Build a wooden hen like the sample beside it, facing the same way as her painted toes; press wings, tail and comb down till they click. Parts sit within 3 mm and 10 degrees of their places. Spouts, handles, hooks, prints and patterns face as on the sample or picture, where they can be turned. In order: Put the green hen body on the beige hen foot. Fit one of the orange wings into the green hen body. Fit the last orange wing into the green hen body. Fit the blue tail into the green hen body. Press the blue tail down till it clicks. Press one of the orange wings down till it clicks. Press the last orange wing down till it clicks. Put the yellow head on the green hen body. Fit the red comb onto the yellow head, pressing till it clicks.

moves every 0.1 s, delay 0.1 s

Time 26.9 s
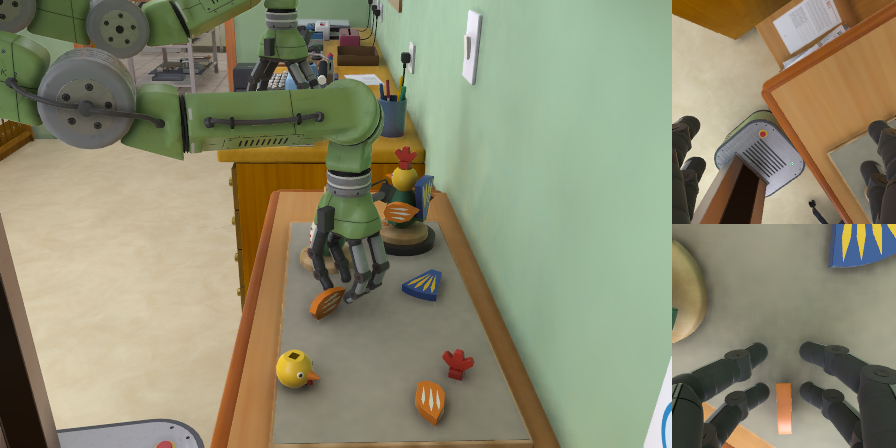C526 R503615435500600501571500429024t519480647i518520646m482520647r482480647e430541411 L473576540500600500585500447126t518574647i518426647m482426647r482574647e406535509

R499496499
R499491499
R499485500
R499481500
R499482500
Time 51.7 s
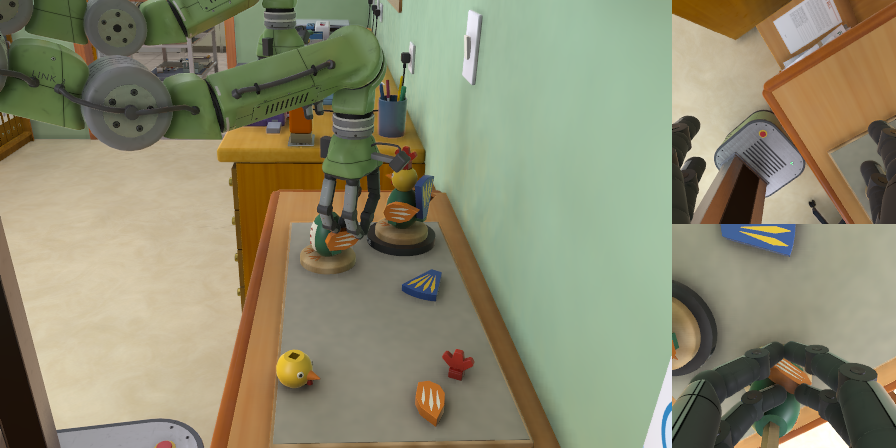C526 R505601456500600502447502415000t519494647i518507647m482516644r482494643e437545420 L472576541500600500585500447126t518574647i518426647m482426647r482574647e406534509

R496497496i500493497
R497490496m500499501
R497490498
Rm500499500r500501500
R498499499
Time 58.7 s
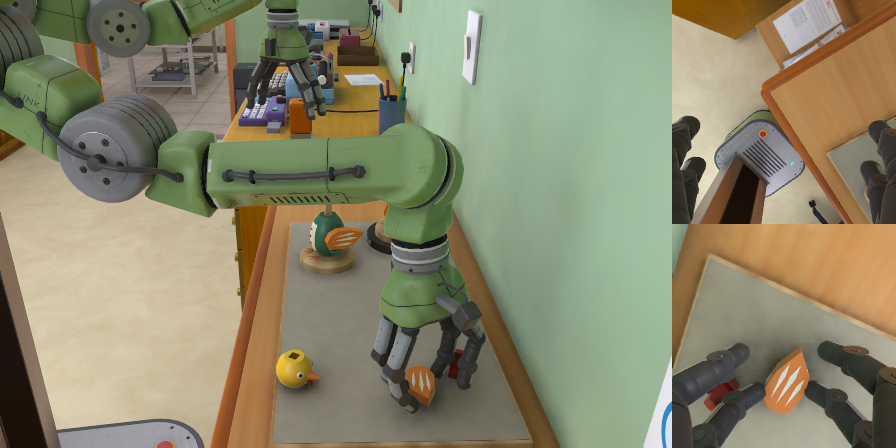C526 R525614384516598490412509453052t519466647i518534647m482524648r482477648e442551398 L473576540500600500585500447126t518574647i518426647m482426647r482574647e405534509

R473488538480493476500
R473490538479493475500
R474492538478493475500
R473495538478493476500
R474497538478494476500
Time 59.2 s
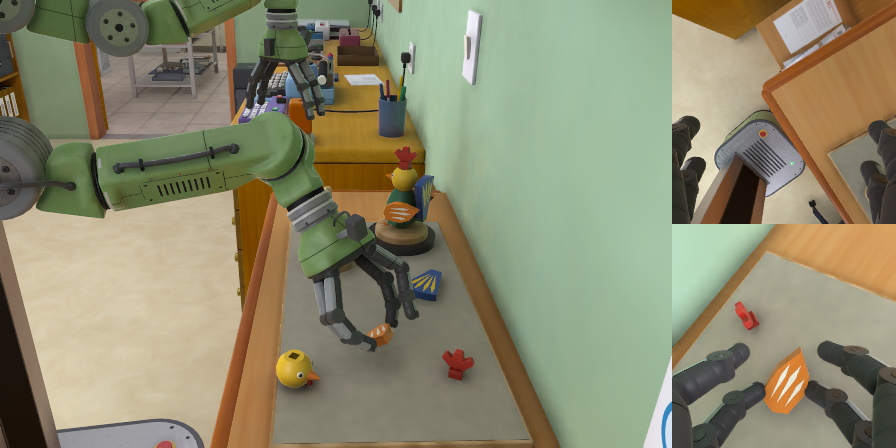C526 R512608402556574462426523437052t519466647i518534647m482524648r482477648e406559404 L473576540500600500585500447126t518574647i518426647m482426647r482574647e406534509

R474501537477495476500
R475504537476495477500
R476507536476496478500
R478509534479497479500
R483511527483498483500
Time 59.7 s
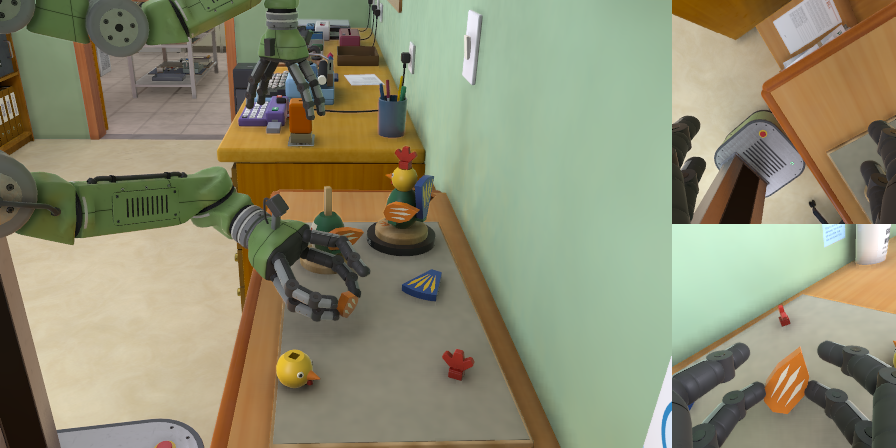C526 R500608420580527447441521422052t519466647i518534647m482524648r482477648e401563399 L473576540500600500585500447126t518574647i518426647m482426647r482574647e406534509

R488510518488499489500
R494507509494500494500
R497504503
R499502500
hold
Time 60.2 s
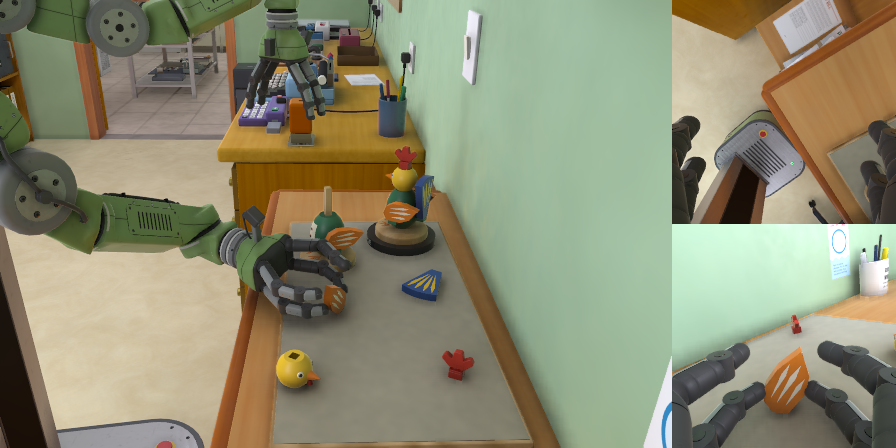C526 R496611426583507445445518418052t519466647i518534647m482524648r482477648e407566406 L473576540500600500585500447126t518574647i518426647m482426647r482574647e405534509

hold
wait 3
R499500498
hold
hold
hold
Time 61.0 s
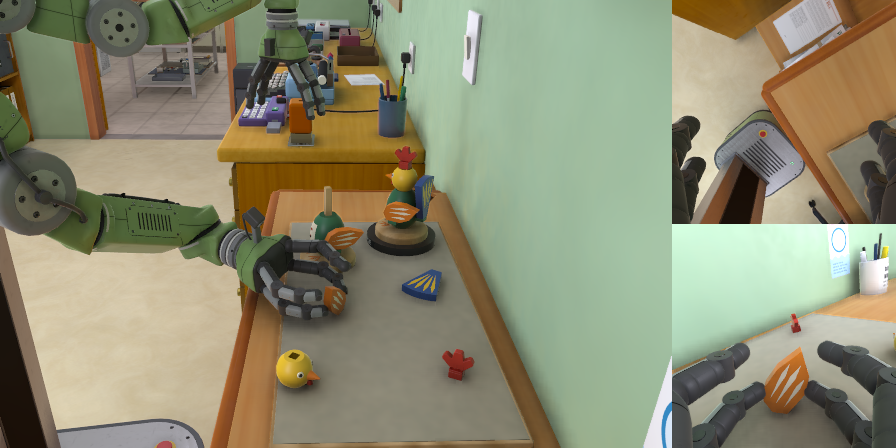C526 R496611426583508445445518418052t519466647i518534647m482524648r482477648e407566406 L473576540500600500585500447126t518574647i518426647m482426647r482574647e406534509

Rm500513501r500488501
Rm500514502r500486502
Rm500514502r500486502
Rm500515501r500485501
Rm500513500r500487500
Rm500511499r500489499
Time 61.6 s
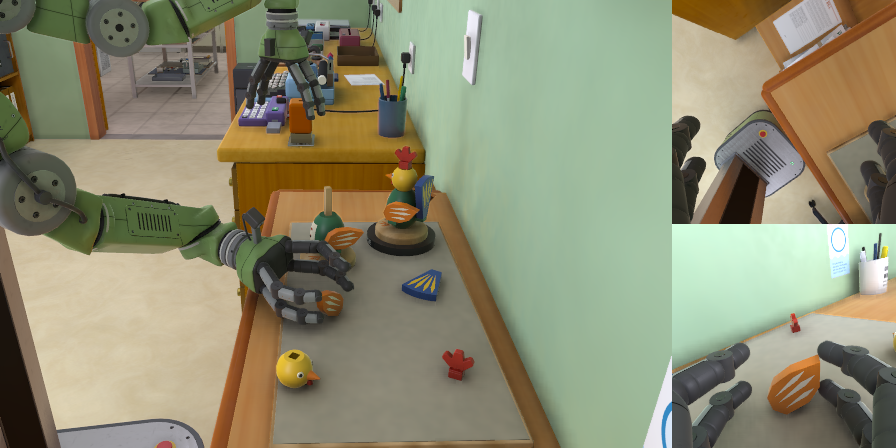C526 R496612426583508445445518418052t519466647i518534647m482539650r482462650e407566406 L473576540500600500585500447126t518574647i518426647m482426647r482574647e406534509

Rm500509498r500491498
Rm500508498r500492498
Rm500508498r500491498
Rm500506498r500493498
hold
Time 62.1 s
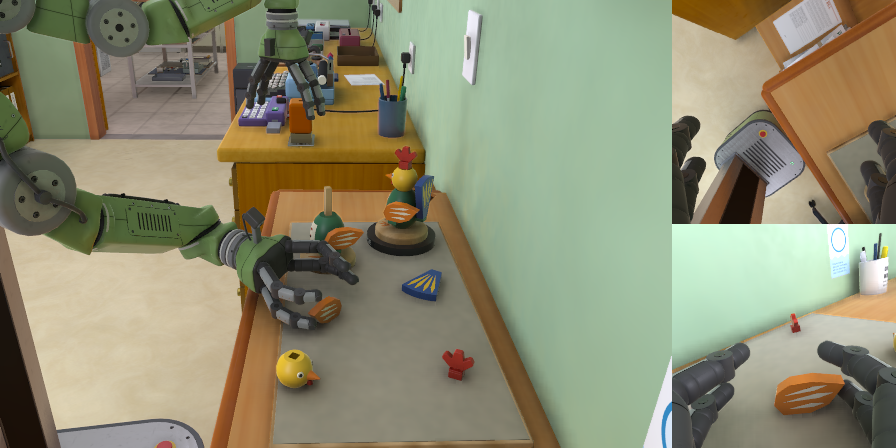C526 R496612426583508445445518418052t519466647i518534647m482552649r482449649e407566406 L473576540500600500585500447126t518574647i518426647m482426647r482574647e406534509

Rm500502499
R498499499t500503500i500497500m500499500r500501500
R492497498503503501500t500509500i500491500m500493500r500507500
R485495495507506502500t500512500i500488500m500489500r500511500
R486493492514512504500t500511500i500488500m500489500r500511500
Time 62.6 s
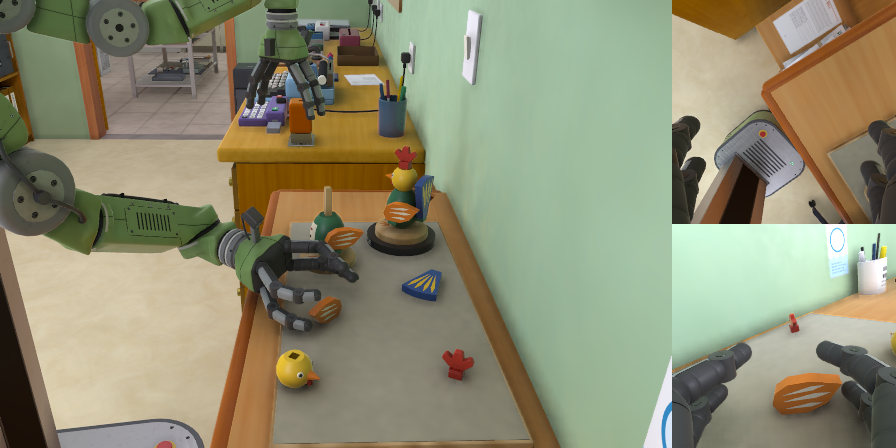C526 R495611426583509444444518420047t519469647i518532647m482555647r482445647e407566406 L473576540500600500585500447126t518574647i518426647m482426647r482574647e406534509

R490493489521519505500t500506500i500494500m500489500r500511500
R495491489526524507500i500496500m500489500r500511500
R497491488528526508500m500488500r500512500
R498490488529527508500m500488500r500512500
R498490488529527508500m500488500r500512500
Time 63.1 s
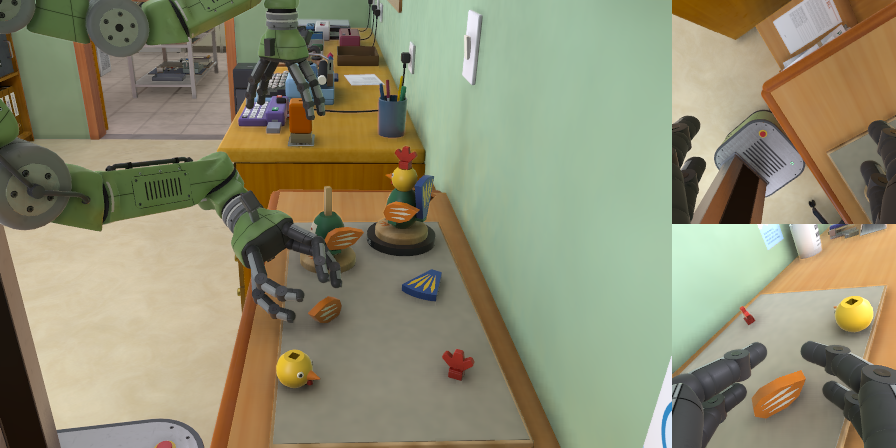C526 R490608420559540430419535453026t519479647i518521647m482538647r482461647e407563406 L473576540500600500585500447126t518574647i518426647m482426647r482574647e406534509

R498490489529526508500m500488500r500512500
R498491489529526508500t500501499i500498499m500498499r500502499
R499493490528527508500t500506498i500491497m500493498r500507498
R500496491528527508500t499500500i500501500m500497500r500503500
R501500492528526508500t500499500i500502500m500496500r500504500
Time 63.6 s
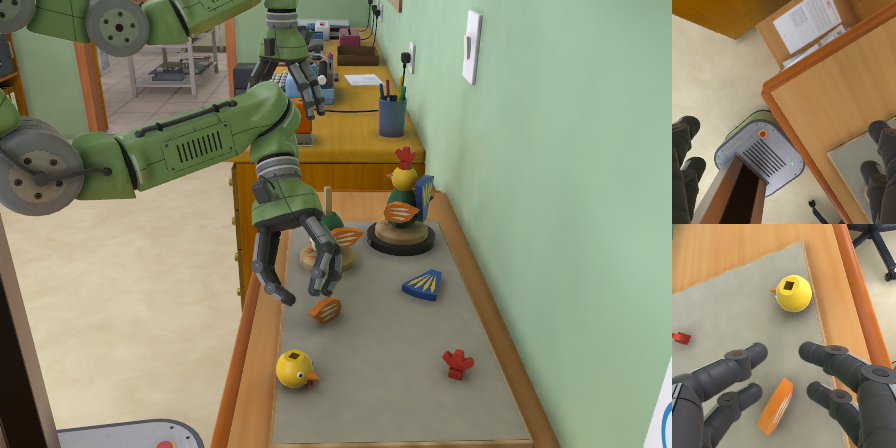C526 R488606415519580443406531514021t519481646i518518646m482526646r482473646e413560408 L473576540500600500585500447126t518574647i518426647m482426647r482574647e405534509

R502504493528525507500t500497501m500497501r500503501
R502508494524521506500m500497500r500503500
R503512496518516505500
R502516499510510503500i500500501
R502517501505505501500
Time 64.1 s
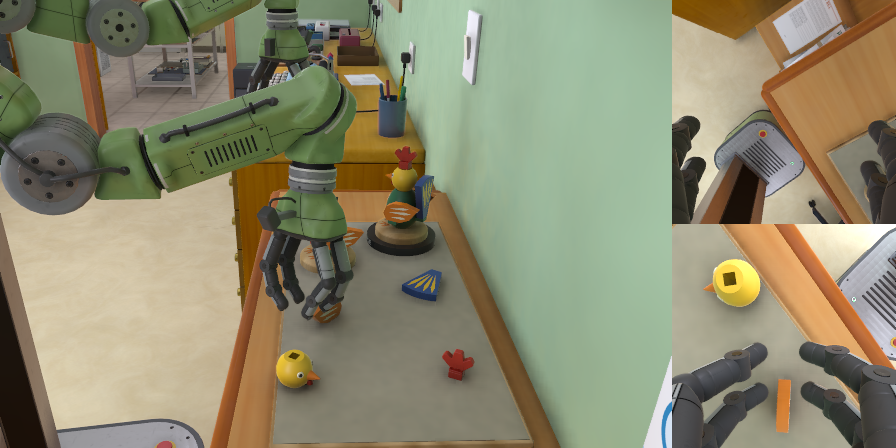C526 R489609413492598482418504558024t518480647i518520646m482521647r482479647e420559407 L473576540500600500585500447126t518574647i518426647m482426647r482574647e405534509

R501511502
hold
hold
hold
Rt500507500i500493500m500493501r500507501
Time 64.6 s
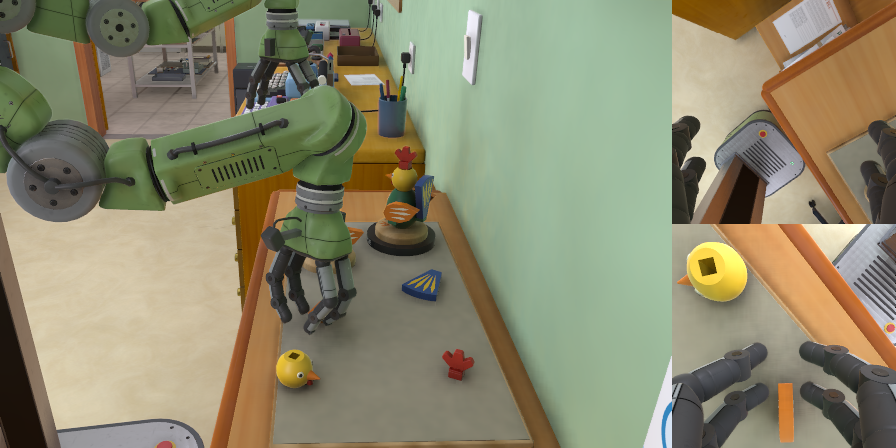C526 R490614414490599487421500561024t518480647i518520647m482521646r482479646e421561407 L473576540500600500585500447126t518574647i518426647m482426647r482574647e405534509

Rm500492500r500508500
Rm500491499r500509499
Rm500490498r500510498
Rm500490498r500510498
Rm500490497r500510497
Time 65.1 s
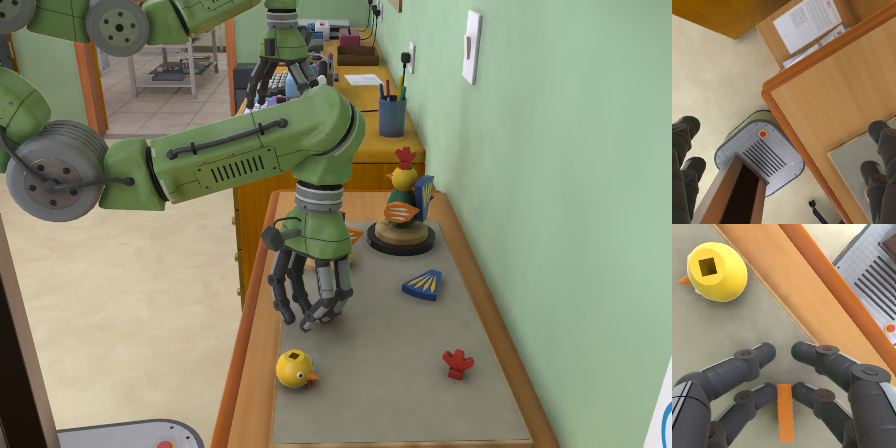C526 R490614414490599486421500561011t518487647i518514647m482513646r482487646e421561407 L473576540500600500585500447126t518574647i518426647m482426647r482574647e405534509

Rm500489496r500511496
hold
hold
R499496500
R499492501500499500500
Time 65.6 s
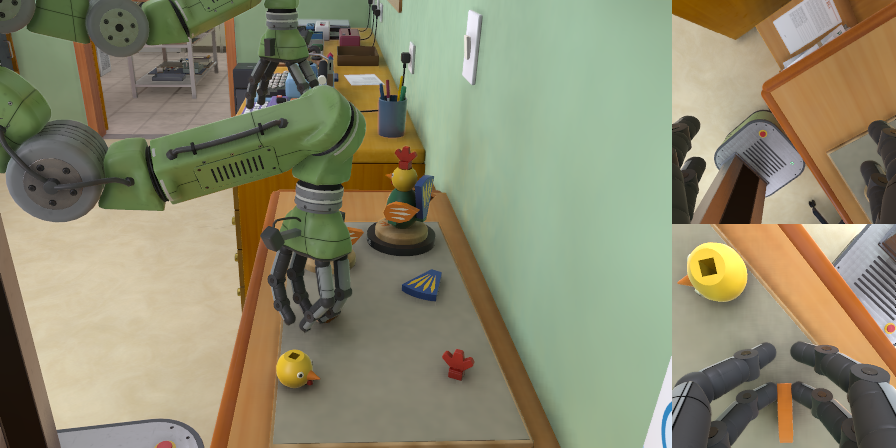C526 R490614414490599486421500561011t518487647i518513647m482512647r482488647e421561407 L473576540500600500585500447126t518574647i518426647m482426647r482574647e405534509

R500486505501493500500
R502480511503486500500
R505475522504476500500
R506472530505466500500
R507471536506459500500
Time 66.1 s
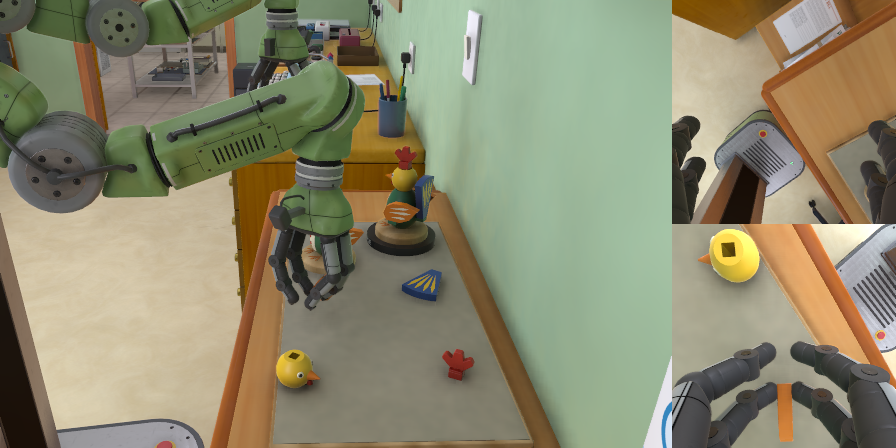C526 R491606419493599488411499545011t518487647i518513647m482512647r482488647e422558408 L473576540500600500585500447126t518574647i518426647m482426647r482574647e405534509

R508471537506457499500
R508472538505456498500
R508472538504455498500
R508472538503455497500
R508471538503455496500
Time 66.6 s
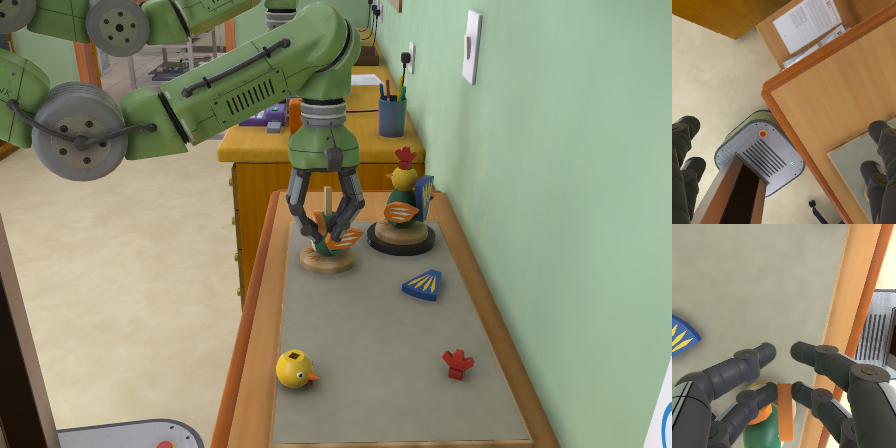C526 R495592438501600494404499471011t518487647i518513647m482512647r482488647e426550413 L473576540500600500585500447126t518574647i518426647m482426647r482574647e405534509

R508472539502455496500
R508475538501456495500
R508482538500456495500
R508488538499455494500
R508498538498455493500
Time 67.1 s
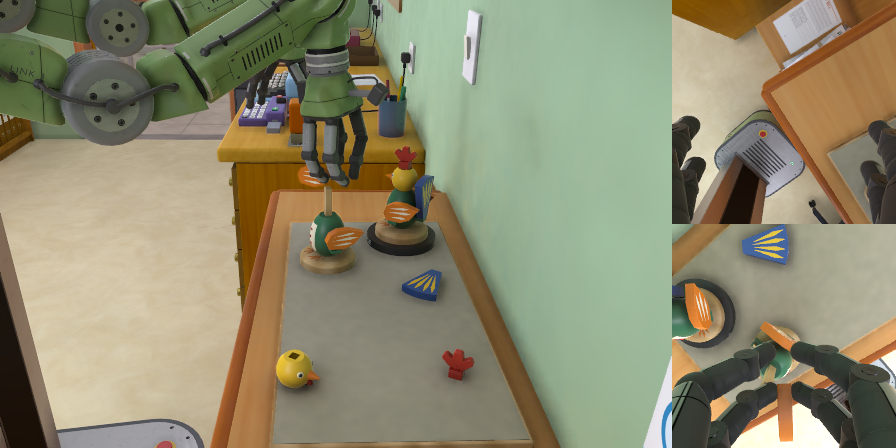C526 R500579459511599501454505411010t518487647i518513647m482512647r482488647e432542420 L473576540500600500585500447126t518574647i518426647m482426647r482574647e405534509

R508508537498457493500
R507521532498463493500
R505531525498470494500
R503538516499480496500
R501538507500490497500
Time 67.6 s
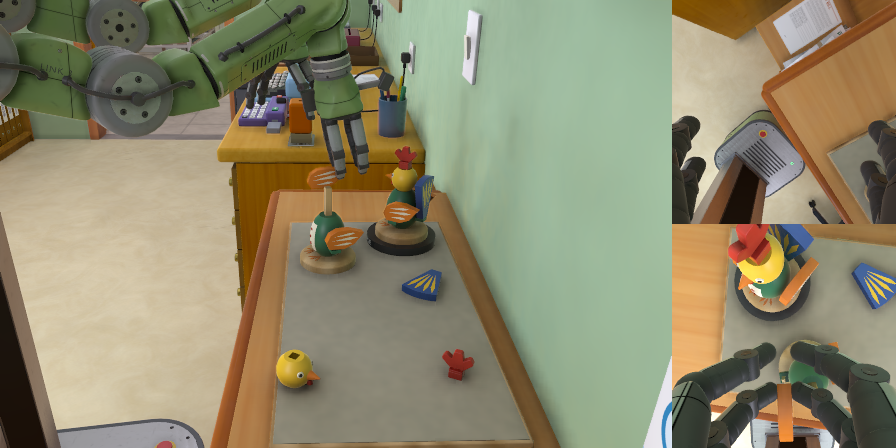C526 R504585477519598506523502403010t518487647i518513647m482512647r482488647e434543426 L473576541500600500585500447126t518574647i518426647m482426647r482574647e405534509

R500530501501497498500
R499520499
R499509498
hold
R499500498500500500500
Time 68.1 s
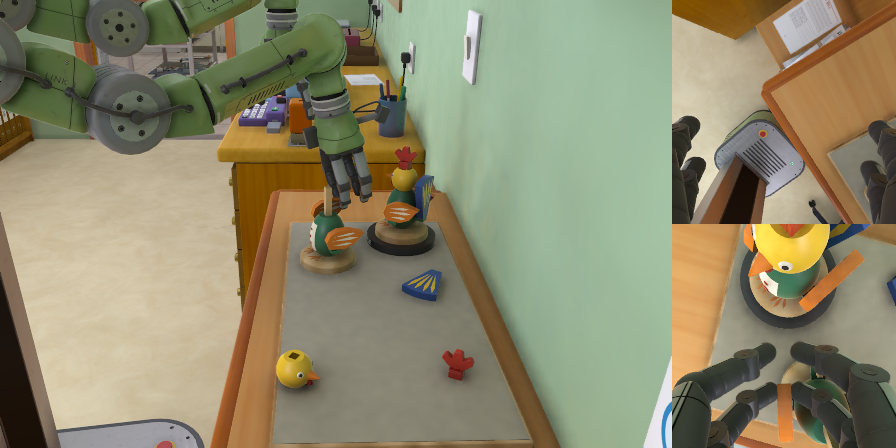C526 R505598479521598508532501405010t518487647i518513647m482512647r482488647e433548426 L473576540500600500585500447126t518574647i518426647m482426647r482574647e405534509

hold
hold
R500502500500500501500
R500503500
R500503500
R500502500
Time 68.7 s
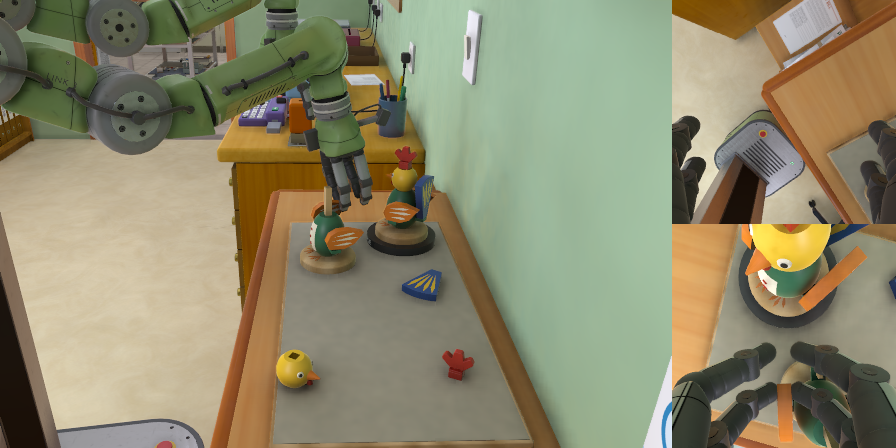C526 R505599479520598508532501405010t518487647i518513647m482512647r482488647e433548426 L473576540500600500585500447126t518574647i518426647m482426647r482574647e405534509

R500501499
hold
R500500498
R500500498
R500500498
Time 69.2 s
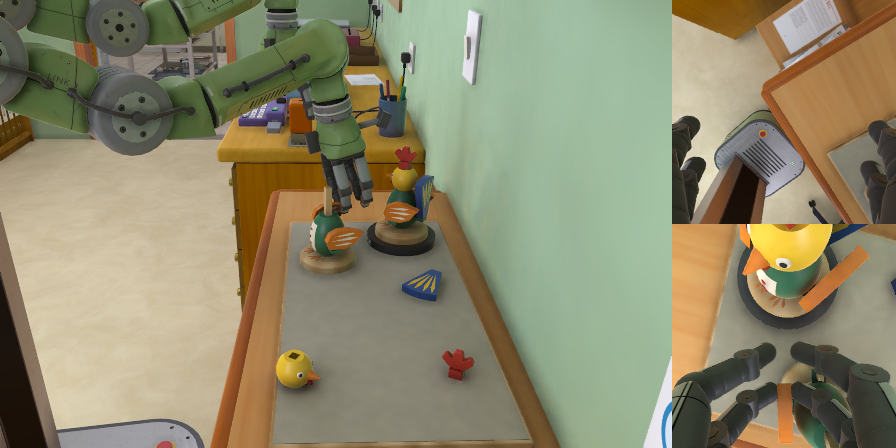C526 R505600479520598508532501405010t518487647i518513647m482512647r482488647e433548426 L473576540500600500585500447126t518574647i518426647m482426647r482574647e405534509

R500500498
R500500499
R499501500
R499502500
R498503500
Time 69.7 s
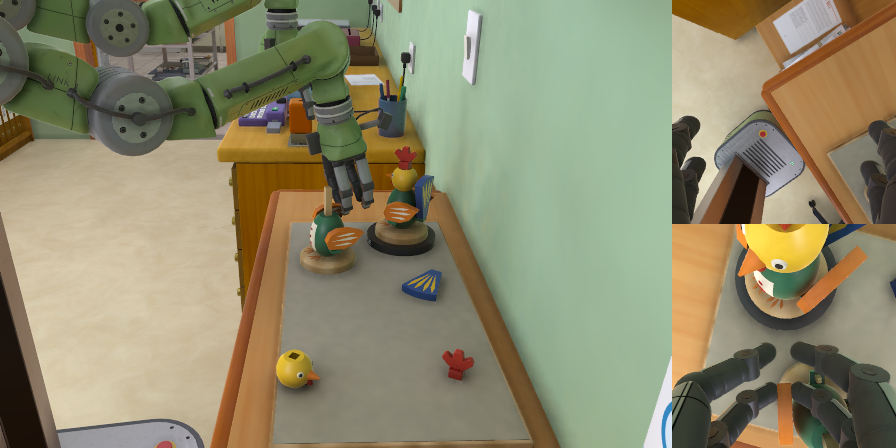C526 R506601479520598508532501405010t518487647i518513647m482512647r482488647e433548426 L473576540500600500585500447126t518574647i518426647m482426647r482574647e405534509

R498503500
R498503499
hold
hold
hold
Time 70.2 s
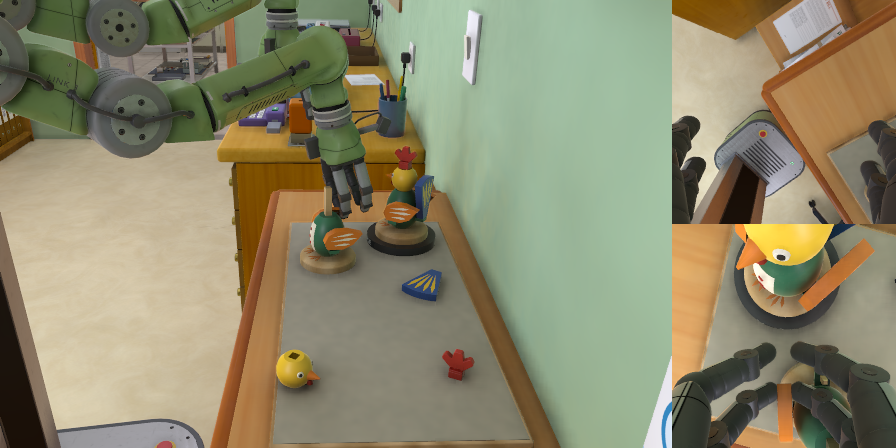C526 R505602479520598508532501405010t518487647i518513647m482512647r482488647e433549426 L473576540500600500585500447126t518574647i518426647m482426647r482574647e405534509

Rm500495498r500505498
R499500499m500499500r500501500
Rt500499500i500501500m500501500r500499500
R499499499t500498500i500502500m500502500r500498500
R499493500t500497500i500503500m500502500r500498500
R499488500500498501500t500496500i500504500m500503500r500497500
R497487500498491502500t500494500i500506500m500507500r500493500
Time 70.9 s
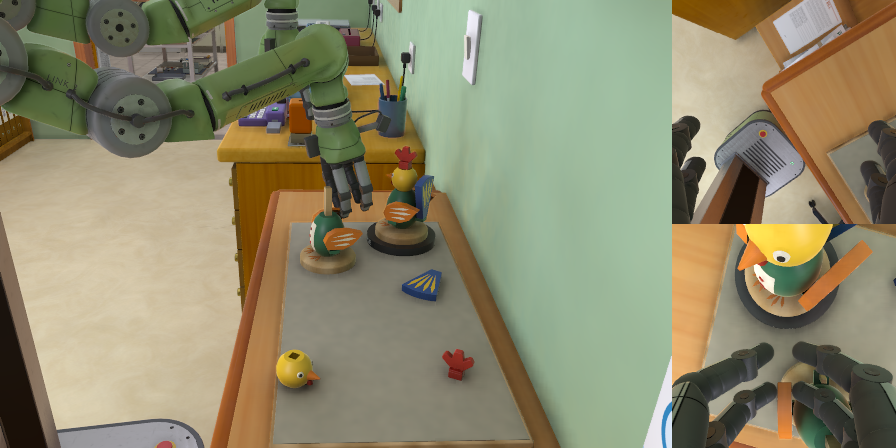C526 R505601479520598508532501405015t518484647i518515647m482514647r482486647e433549426 L473576540500600500585500447126t518574647i518426647m482426647r482574647e405534509

R494489499495482503500t500496500m500506499r500494499
R489492500493471505500
R486497500492462507500
R485499500493459508500
R486500500494461508500
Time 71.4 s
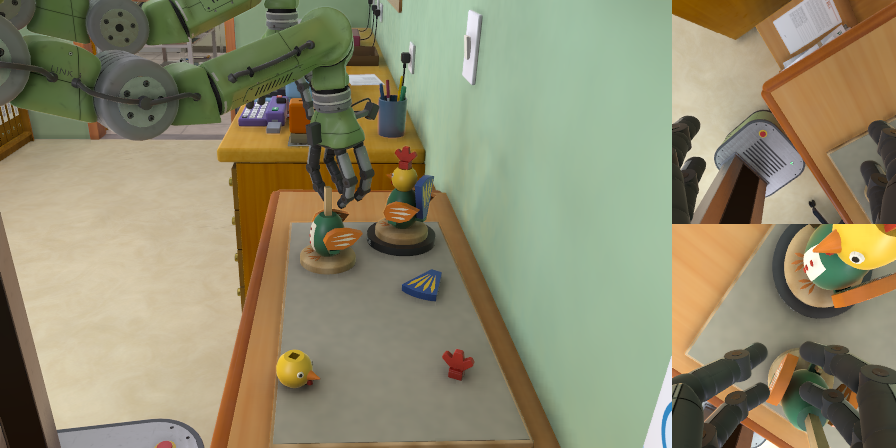C526 R500597479509600504571497430025t518480647i518520647m482520646r482480646e435544428 L473576540500600500585500447126t518574647i518426647m482426647r482574647e405534509

R489500500496470506500
R493501500498481504500
R496501499499491502500
R498500499500497501500
hold
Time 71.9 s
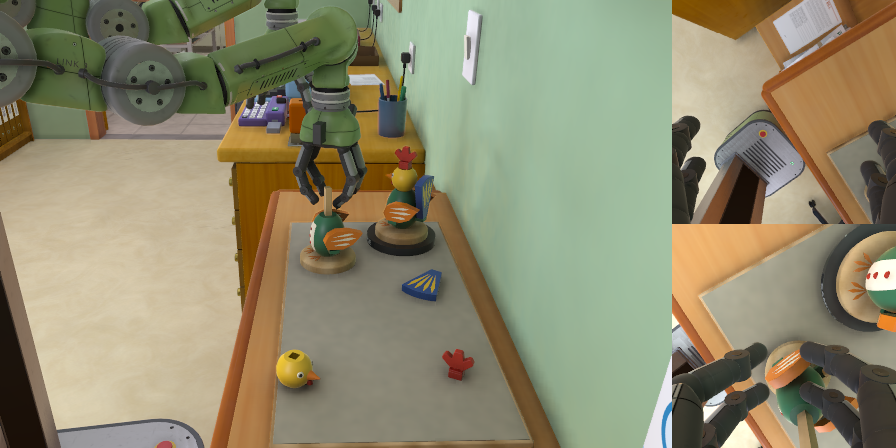C526 R496598479500600500592500462025t518480647i518520647m482521646r482479646e437540430 L473576541500600500585500447126t518574647i518426647m482426647r482574647e405534509

hold
R499500499500500500500t500503500i500496500m500498500r500502500
R499502499500499500500t500505500i500494500m500495500r500505500
R499503499t500505500
R499503499t500505500i500494500m500495500r500505500
R499504499t500505500i500494500m500495500r500505500
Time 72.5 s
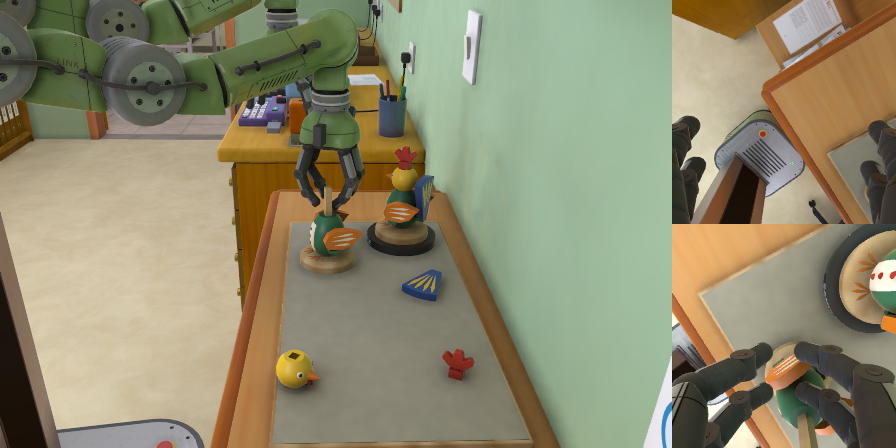C526 R496599479499600500593501463015t518485647i518515647m482517646r482483646e437540430 L473576540500600500585500447126t518574647i518426647m482426647r482574647e405534509

R499505499t500505500i500494500m500495500r500505500
R499509499t500505500i500494499m500495500r500505500
R499512500t500505500i500494499m500496500r500505500
R498517499t500505500i500494500m500497501r500501500
R498522498t500505500i500496500r500501500
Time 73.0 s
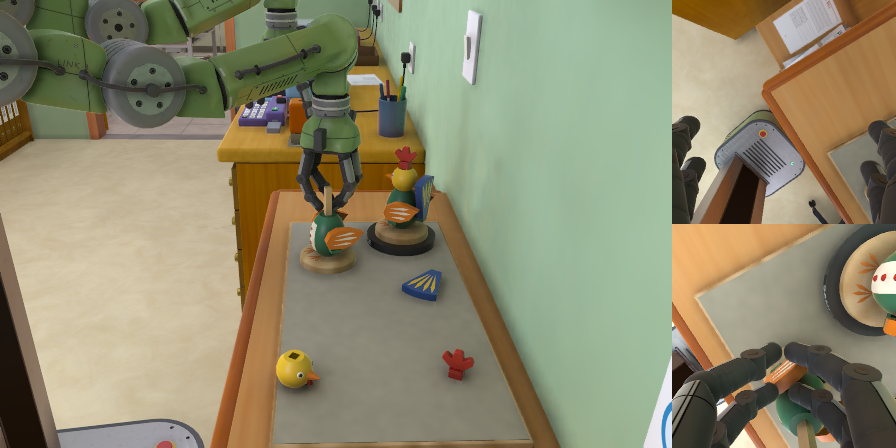C526 R497601479500600501593500463000t518492647i518507646m482511646r482487647e437541430 L472576540500600500585500447126t518574647i518426647m482426647r482574647e405534509

R498526498r500501500
R497528498r500500501
Rm500499502r500499501
Rt500502499r500498501
Rt500505497i500494497m500501501r500502500
